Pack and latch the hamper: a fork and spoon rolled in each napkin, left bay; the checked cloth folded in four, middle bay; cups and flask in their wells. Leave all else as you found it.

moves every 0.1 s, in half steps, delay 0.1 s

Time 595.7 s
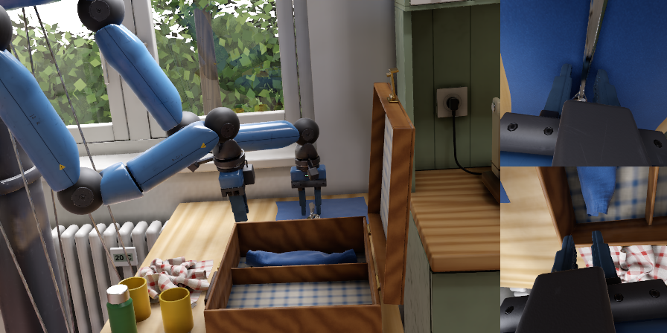C517 R483634594508598520491521403022e404599560 L527665669500600500599500490030e448595659

hold
hold
L498500498500500500496
L498500500
hold
L500498500500500500496
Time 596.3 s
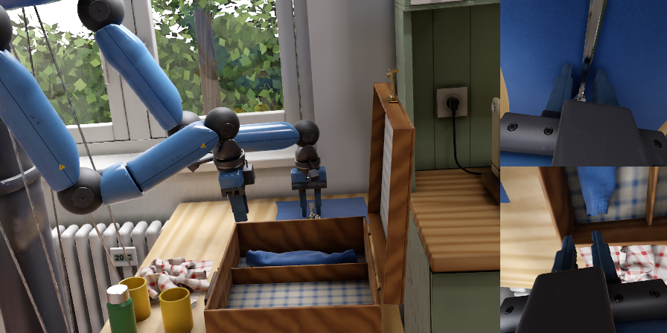C517 R483634594508598520491521403022e404599560 L527666669500600500599500490026e449594659

L500498500500500500496
L500498500500500500496
L500500500500500500496
L500500500500500500496
L500500500500500500496
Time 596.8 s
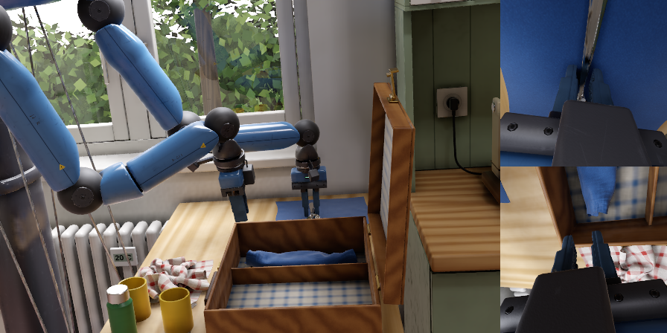C517 R483634594508598520491521403022e404599560 L527666669500600500599500490016e449594659

L498500500500500500496
L498500500500500500496
L500498500500500500497
L500498500500500500497
hold
